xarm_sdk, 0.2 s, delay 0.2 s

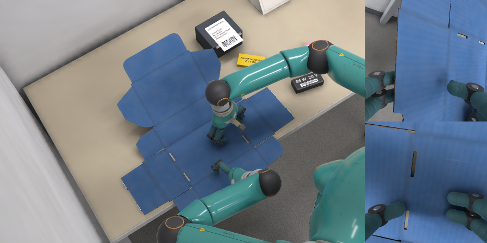R 504 -65 808, -10 -8 -99, 10 99 -9, 52, tips 0 -35 132, 12 34 133, -12 33 132. L 425 85 799, 62 7 -78, 77 -24 59, 52, tips 0 35 132, 12 -34 134, -12 -34 133. Base. Camera 32 544 2315, 36 -32 -88, -77 -63 -9
right.set_servo_cartesian([503.5, -65.0, 808.1, -174.7, -5.1, 173.8])
right.set_gripper_position(348)
right.move_thumb(0.0, -35.1, 132.1)
right.move_index(11.5, 34.2, 133.2)
right.move_middle(-11.5, 32.8, 131.7)
left.set_servo_cartesian([425.0, 84.7, 799.2, 142.8, -11.7, 81.2])
left.set_gripper_position(349)
left.move_thumb(0.0, 35.1, 132.2)
left.move_index(11.5, -34.0, 133.7)
left.move_middle(-11.5, -33.6, 132.9)
base.move(0.0, 0.0, 0.0)

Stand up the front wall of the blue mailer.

right.set_servo_cartesian([503.2, -67.1, 801.1, -174.3, -5.4, 173.6])
right.set_gripper_position(360)
right.move_thumb(0.0, -35.2, 132.0)
right.move_index(11.5, 34.1, 133.0)
right.move_middle(-11.5, 35.9, 134.7)
left.set_servo_cartesian([432.0, 82.3, 810.8, 147.9, -9.1, 78.1])
left.set_gripper_position(348)
left.move_thumb(0.0, 35.3, 132.3)
left.move_index(11.5, -33.9, 133.8)
left.move_middle(-11.5, -33.8, 132.6)
base.move(0.1, 0.2, 0.0)
